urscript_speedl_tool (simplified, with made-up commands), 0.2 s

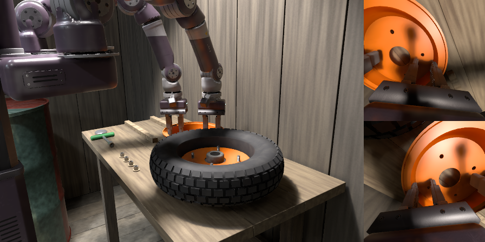R 98 320 985, -1 100 0, -98 -1 19, 33. L -36 319 1012, 2 100 0, -98 2 20, 33. Base. Camera 380, -1 27 96, 100 4 0

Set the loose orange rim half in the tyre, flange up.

right: speedl(in_tool([0.001, -0.001, -0.186, 0.00, 0.00, 0.00]), a=5)
right: rq_move(160)
left: speedl(in_tool([0.005, -0.004, -0.188, 0.00, 0.00, 0.00]), a=5)
left: rq_move(160)
set_base([0.000, 0.000, 0.00])
